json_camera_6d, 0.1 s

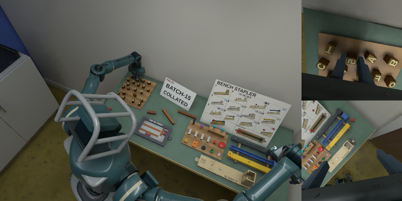R 507 262 826, 25 45 86, 48 71 -51, 110. L -99 -162 1561, 0 59 81, 89 38 -27, 26. Base. Camera 1203, 1 -59 -81
{"right": {"position": [0.507, 0.262, 0.826], "rotation": [0.841, -0.539, 0.038, 0.481, 0.714, -0.509], "gripper": 0.110}, "left": {"position": [-0.099, -0.162, 1.561], "rotation": [0.464, -0.718, 0.519, 0.886, 0.375, -0.272], "gripper": 0.026}, "base": [0.000, 0.000, 0.000]}

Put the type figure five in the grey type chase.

{"right": {"position": [0.507, 0.262, 0.827], "rotation": [0.841, -0.539, 0.038, 0.481, 0.714, -0.509], "gripper": 0.110}, "left": {"position": [-0.099, -0.162, 1.561], "rotation": [0.463, -0.719, 0.518, 0.886, 0.375, -0.273], "gripper": 0.000}, "base": [0.000, 0.000, 0.000]}
